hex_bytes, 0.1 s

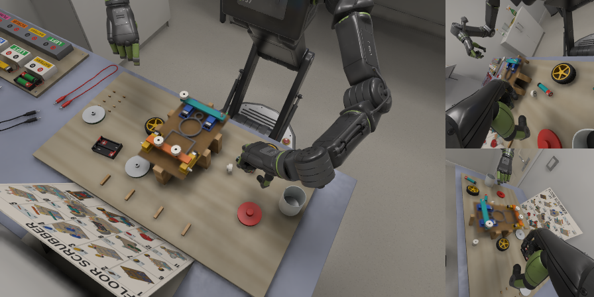R -229 593 673, -1 100 1, 24 1 -97, 23, tips 17 20 107, 16 73 107, 6 43 74, -10 40 66, -22 39 60. L 89 691 364, -28 96 -7, 53 9 -84, 23, tips 16 -21 106, 16 -73 108, 7 -44 74, -10 -40 66, -21 -39 60. Base. Camera 1639, 2 85 53, 100 -2 0

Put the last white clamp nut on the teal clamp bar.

800800800800800800C2480080080080080080080080080080080080080080080082975E8A785A798958C26800800800800800800800800800800800800800800800800800800
